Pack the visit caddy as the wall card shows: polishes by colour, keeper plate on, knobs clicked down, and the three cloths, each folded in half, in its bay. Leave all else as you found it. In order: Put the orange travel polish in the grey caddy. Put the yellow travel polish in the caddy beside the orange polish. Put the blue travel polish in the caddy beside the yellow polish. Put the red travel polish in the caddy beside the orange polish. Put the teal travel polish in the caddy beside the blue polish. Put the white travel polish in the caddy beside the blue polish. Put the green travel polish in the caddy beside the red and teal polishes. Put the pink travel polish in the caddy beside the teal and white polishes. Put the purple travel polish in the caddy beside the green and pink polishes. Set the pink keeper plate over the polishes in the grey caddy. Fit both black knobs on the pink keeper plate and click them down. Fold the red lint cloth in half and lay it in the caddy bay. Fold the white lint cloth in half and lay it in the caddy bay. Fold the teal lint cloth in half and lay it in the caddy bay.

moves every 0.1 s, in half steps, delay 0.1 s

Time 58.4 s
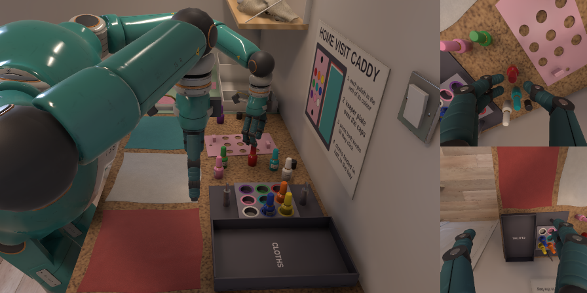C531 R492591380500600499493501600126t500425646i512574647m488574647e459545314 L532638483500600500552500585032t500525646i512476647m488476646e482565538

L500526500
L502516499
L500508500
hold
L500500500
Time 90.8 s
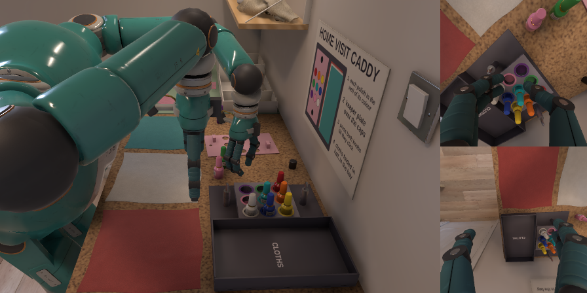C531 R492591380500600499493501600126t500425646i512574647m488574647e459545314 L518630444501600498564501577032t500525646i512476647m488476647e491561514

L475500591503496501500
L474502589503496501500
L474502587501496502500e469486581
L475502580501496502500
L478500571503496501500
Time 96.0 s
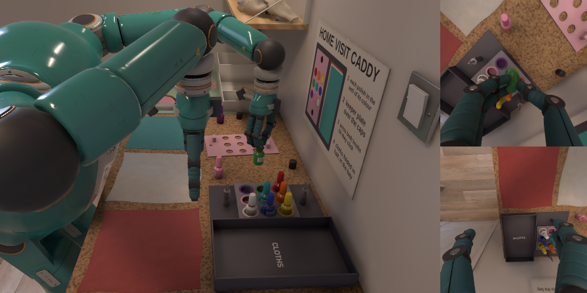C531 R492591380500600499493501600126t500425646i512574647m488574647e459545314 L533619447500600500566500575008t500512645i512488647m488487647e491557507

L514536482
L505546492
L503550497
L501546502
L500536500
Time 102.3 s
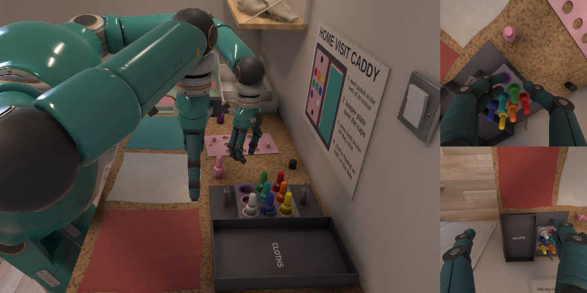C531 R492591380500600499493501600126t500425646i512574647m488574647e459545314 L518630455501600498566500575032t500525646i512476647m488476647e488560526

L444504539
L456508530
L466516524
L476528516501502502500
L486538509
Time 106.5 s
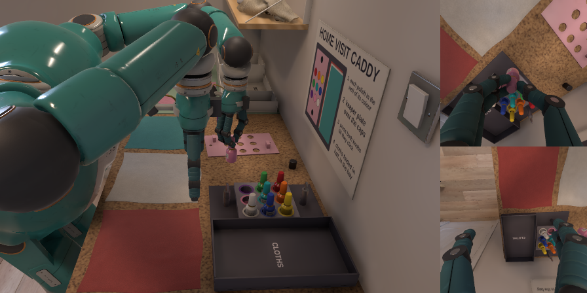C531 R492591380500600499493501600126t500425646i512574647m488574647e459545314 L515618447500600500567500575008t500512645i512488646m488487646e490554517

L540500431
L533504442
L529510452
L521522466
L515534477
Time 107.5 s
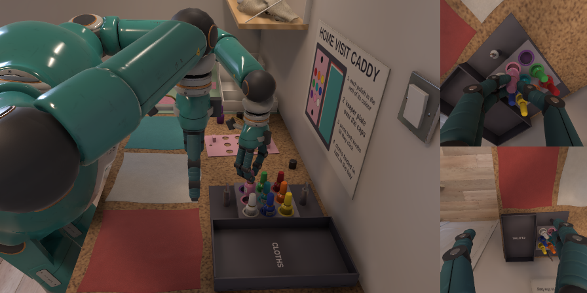C531 R492591380500600499493501600126t500425646i512574647m488574647e459545314 L525633431500600500567500575008t500512645i512488646m488487646e492564498

L500516500
hold
hold
L500500500
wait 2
L499502503498500501500
L500504504496500501500
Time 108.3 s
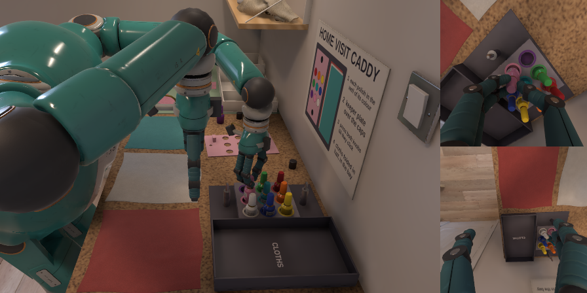C531 R492591380500600499493501600126t500425646i512574647m488574647e459545314 L525635431500600499567500575008t500512645i512488646m488487646e492565498

L500504504496500501500
L499504503
L500506500
L500508500
L500508500
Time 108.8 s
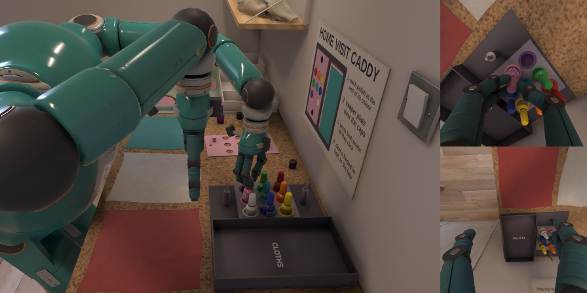C531 R492591380500600499493501600126t500425646i512574647m488574647e459545314 L525637432499600498567502575008t500512645i512488646m488487646e492566499

L500508500
L500508500
L500508500
L500508500
L500508500
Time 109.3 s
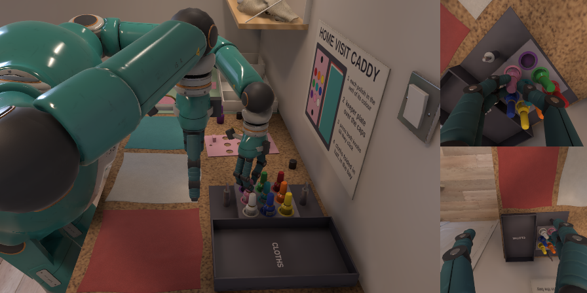C531 R492591380500600499493501600126t500425646i512574647m488574647e459545314 L525639432499600498567502575008t500512645i512488646m488487646e492567499

L500508500
L500508500
L500508500
L500506500
hold
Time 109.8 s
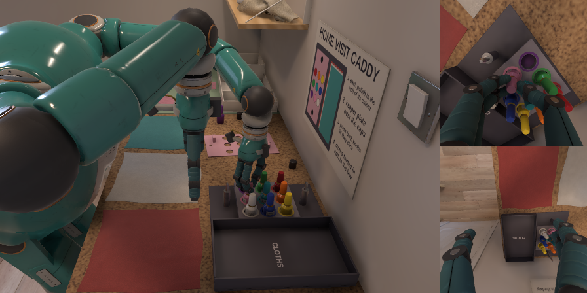C531 R492591380500600499493501600126t500425646i512574647m488574647e459545314 L525641432499600498567502575007t500512645i512488646m488487647e492569499

Lt500490496i500509496m500509497
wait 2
L500502500t500495498i500504499m500504499
Lt500499500i500500501m500500499
Lt500501500i500498500m500498500
Lt500503500i500497500m500497500
Lt500504500i500496500m500496500
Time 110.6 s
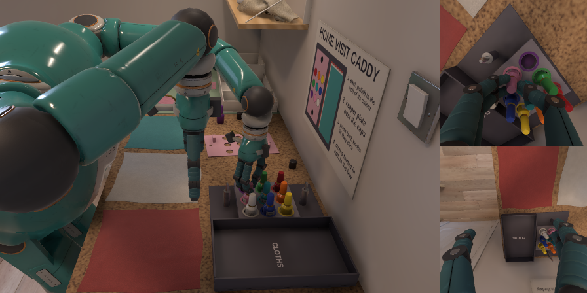C531 R492591380500600499493501600126t500425646i512574647m488574647e459545314 L525641432499600498567502575011t500514646i512486646m488485647e492569499

Lt500504500i500496500
L500500500m500497500
Lt500502500m500499500
hold
Lt500501500
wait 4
L500494500t500506500i500494500m500494500
L500486500
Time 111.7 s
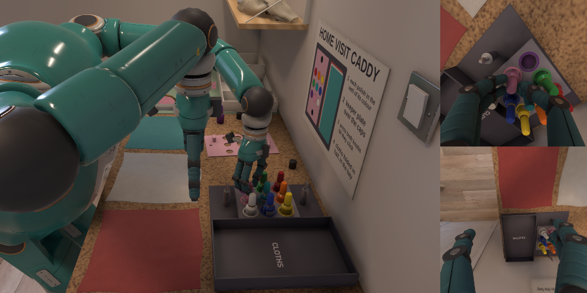C531 R492591380500600499493501600126t500425646i512574647m488574647e459545314 L525641432499600498567502575022t500520646i512481647m488481647e492568499

L500472500
L499462503
L497460510t500501500
L496466519500498500500
L493476531500494500500
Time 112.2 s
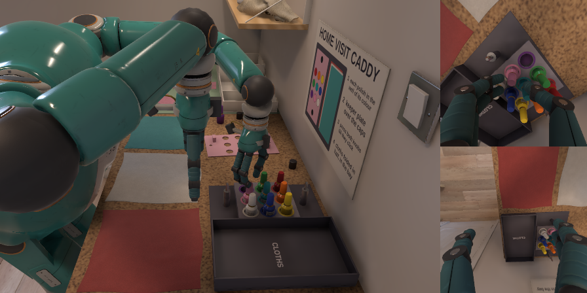C531 R492591380500600499493501600126t500425646i512574647m488574647e459545314 L524633433500600498567502575032t500525646i512476647m488476647e492563502

L489488545500492500500
L485498561500490500500
L484502575500488500500
L481502584501486502500e483488579
L481502589501484502500e478486581
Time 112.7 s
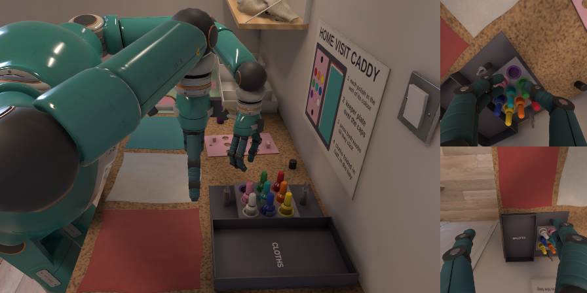C531 R492591380500600499493501600126t500425646i512574647m488574647e459545314 L520630451500600498558502581032t500525646i512476647m488476647e490561520

L479504591501484502500
L478504592503484501500
L479502591503486501500
L479502591500486500500
L479504591500484500500
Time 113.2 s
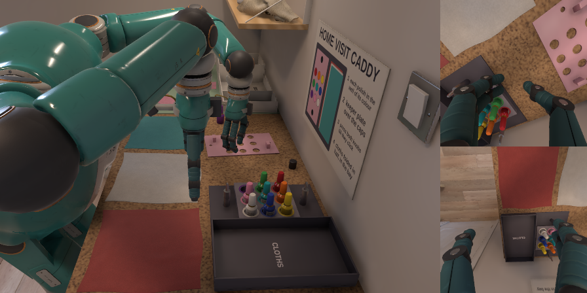C531 R492591380500600499493501600126t500425646i512574647m488574647e459545314 L515631473500600499547501588032t500525646i512476647m488476647e480559542

L479502591503484501500
L479502591503484501500
L481502591500484500500
L484504592500486500500e441486557
L486504591503486501500e445484547
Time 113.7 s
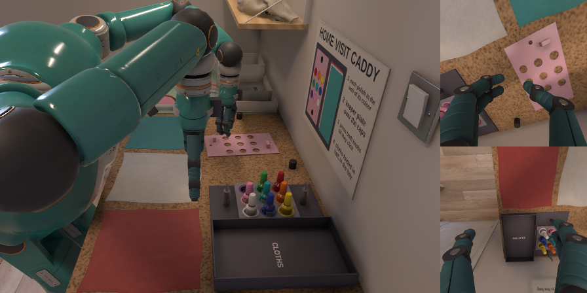C531 R492591380500600499493501600126t500425646i512574647m488574647e459545314 L509632500501600499533501594032t500525646i512476647m488476647e465556559

L488504592503484501500
L488504592501484502500
L491502593500484500500
L493504593500486500500
L495504594500486500500
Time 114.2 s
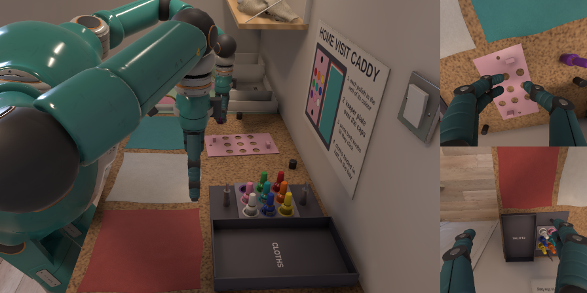C531 R492591380500600499493501600126t500425646i512574647m488574647e459545314 L507633523500600500520500598032t500525646i512476647m488476647e450554570

L497504593500484500500
L498504589500486500500
L497502581500488500500
L498502567502488499500
L498504556502490499500
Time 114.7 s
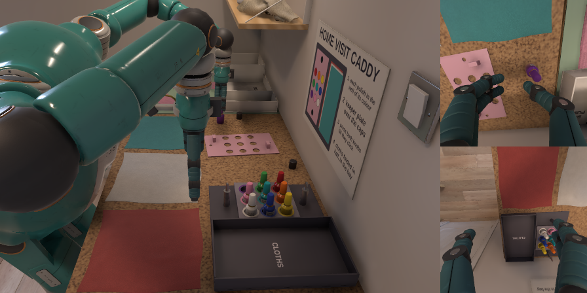C531 R492591380500600499493501600126t500425646i512574647m488574647e459545314 L506634546500600499507501600032t500525646i512476647m488476647e439553574

L499514543500494500500
L499522530500496500500
L499530515e506502500
L500534506
L502526499
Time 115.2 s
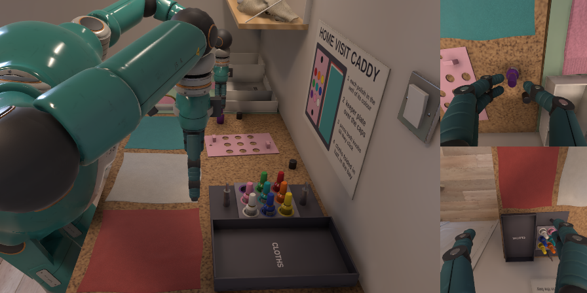C531 R492592380500600499493501600126t500425646i512574647m488574647e459546314 L505640555500600499503501600032t500525646i512476647m488476647e439554575

L502514499
hold
hold
hold
Lt500494500i500505500m500505500
hold
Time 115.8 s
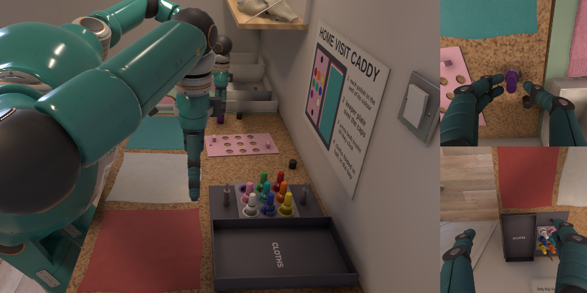C531 R492591380500600499493501600126t500425646i512574647m488574647e459546314 L506642555500600500503500600030t500524646i512477647m488477647e439555575

Li500505500m500505500
Lt500494500i500505500m500505500
Lt500494500i500505500m500505500
Lt500494500i500505500m500505500
Lt500494500i500505500m500505500
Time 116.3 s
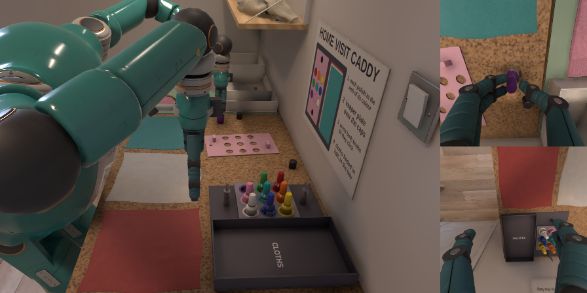C531 R492591380500600499493501600126t500425646i512574647m488574647e459546314 L506642555500600500503500600014t500515646i512484647m488484647e439554575

Lt500494500i500505500m500505500
Lt500500499i500505500m500501500
Lt500496498i500502499m500503498
Lt500492496i500505497m500506497
Lt500488495i500506497m500508497
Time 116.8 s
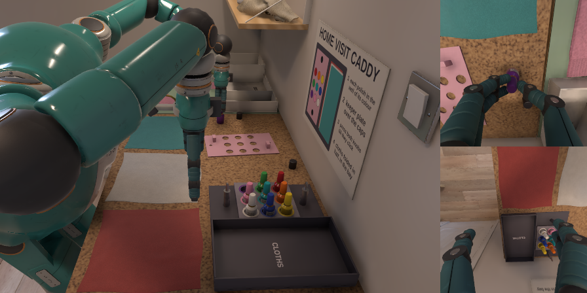C531 R492591380500600499493501600126t500425646i512574647m488574647e459546314 L506642555500600500503500600010t500513646i512488647m488486647e439554575

Lt500491497i500505498m500506498
hold
Lm500507498
hold
hold
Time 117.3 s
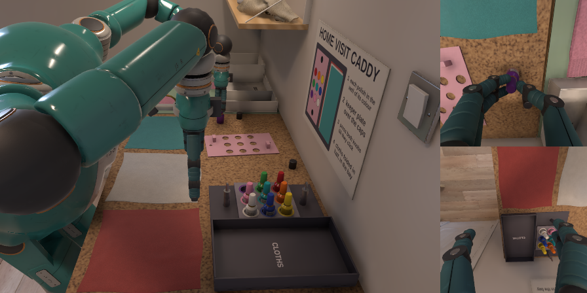C531 R492591380500600499493501600126t500425646i512574647m488574647e459546314 L506642555500600500503500600008t500512646i512488646m488486647e439554575

Lt500492496i500506498
Lt500491496m500508497
hold
hold
hold
L498494501t500491496i500507497
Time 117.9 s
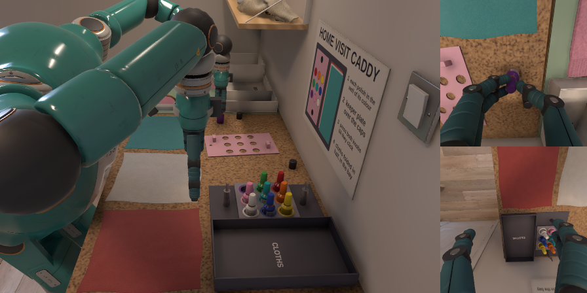C531 R492591380500600499493501600126t500425646i512574647m488574647e459546314 L506642555500600500503500600008t500511645i512488646m488486647e439554575

L497486499m500509497
L499474492t500490496
L499468481
L501470470500502500500
L501476459500506500500i500507497
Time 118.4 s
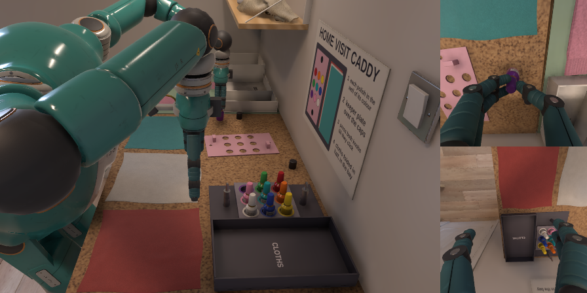C531 R492591380500600499493501600126t500425646i512574647m488574647e459546314 L505636552500600500503500600008t500511645i512488646m488486647e438553575

L506486442501510502500
L507492429501512502500
L509494417500514500500
L509494411500516500500
L509496407498516501500
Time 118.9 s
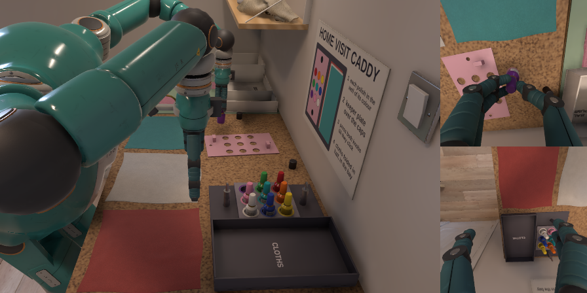C531 R492591380500600499493501600126t500425646i512574647m488574647e459546314 L507633534500600500513500599008t500511645i512488646m488486647e447554571

L509496407498516501500e554500468
L508494409500514500500e557500463
L510494408500514500500
L509500407500516500500
L512494410500516500500
